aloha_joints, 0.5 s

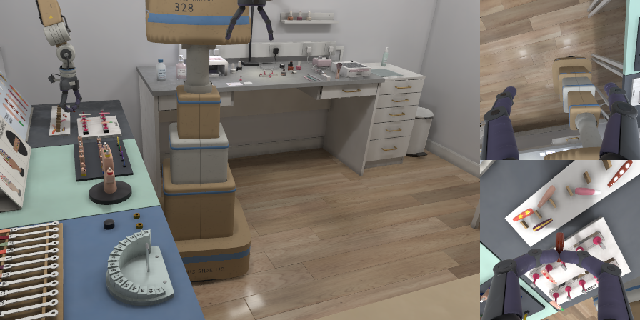R joints 19 92 -80 112 -30 -19 -53, 122 -516 834, -1 -2 -100, -89 45 0, 1, tips 0 -10 129, 0 7 130. L joints 125 11 -104 91 -84 33 -103, 386 135 1186, 0 1 -100, 0 -100 -1, 126, tips 0 75 146, 0 -74 147. Torso joints 613. Base. Camera 1801 -176 1412, -88 19 -43, 18 98 5
[2.174, 0.199, -1.812, 1.581, -1.461, 0.581, -1.802, 1.00, 0.000, 0.075, 0.146, 0.000, -0.074, 0.147, 0.335, 1.602, -1.404, 1.956, -0.531, -0.327, -0.920, 0.00, 0.000, -0.010, 0.129, 0.000, 0.007, 0.130, 0.613, 0.000, 0.000, 0.000]

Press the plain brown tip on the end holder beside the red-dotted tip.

[2.175, 0.200, -1.810, 1.583, -1.462, 0.582, -1.800, 1.00, 0.000, 0.075, 0.146, 0.000, -0.074, 0.147, 0.590, 1.344, -1.405, 1.948, -0.864, -0.490, -1.305, 0.00, 0.000, -0.009, 0.129, 0.000, 0.005, 0.129, 0.612, 0.000, 0.000, 0.000]
